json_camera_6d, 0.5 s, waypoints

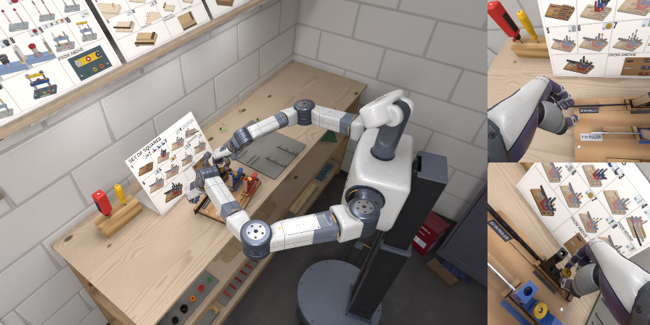R -105 29 1637, 1 72 70, -98 -13 15, 6, tips 15 31 124, 16 62 125, 6 44 71, -10 40 63, -21 39 57. L -178 130 1452, 27 42 86, 96 -10 -25, 18, tips 15 -31 124, 21 -64 125, 4 -63 125, -12 -64 122, -27 -66 110. Base. Camera 1253, -1 -72 -70
{"right": {"position": [-0.105, 0.029, 1.637], "rotation": [-0.197, 0.684, -0.702, -0.980, -0.128, 0.150], "gripper": 0.006, "thumb": [0.015, 0.031, 0.124], "index": [0.016, 0.062, 0.125], "middle": [0.006, 0.044, 0.071], "ring": [-0.010, 0.040, 0.063], "little": [-0.021, 0.039, 0.057]}, "left": {"position": [-0.178, 0.130, 1.452], "rotation": [0.017, -0.900, 0.435, 0.962, -0.103, -0.251], "gripper": 0.018, "thumb": [0.015, -0.031, 0.124], "index": [0.021, -0.064, 0.125], "middle": [0.004, -0.063, 0.125], "ring": [-0.012, -0.064, 0.122], "little": [-0.027, -0.066, 0.110]}, "base": [0.000, 0.000, 0.000]}

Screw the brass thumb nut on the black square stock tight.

{"right": {"position": [-0.106, 0.028, 1.636], "rotation": [-0.966, 0.183, -0.181, -0.258, -0.676, 0.690], "gripper": 0.000, "thumb": [0.015, 0.035, 0.123], "index": [0.016, 0.058, 0.124], "middle": [0.006, 0.044, 0.068], "ring": [-0.010, 0.040, 0.060], "little": [-0.021, 0.039, 0.055]}, "left": {"position": [-0.178, 0.130, 1.452], "rotation": [0.017, -0.900, 0.435, 0.962, -0.103, -0.251], "gripper": 0.018, "thumb": [0.015, -0.031, 0.124], "index": [0.021, -0.064, 0.125], "middle": [0.004, -0.063, 0.125], "ring": [-0.012, -0.064, 0.122], "little": [-0.027, -0.066, 0.110]}, "base": [0.000, 0.000, 0.000]}
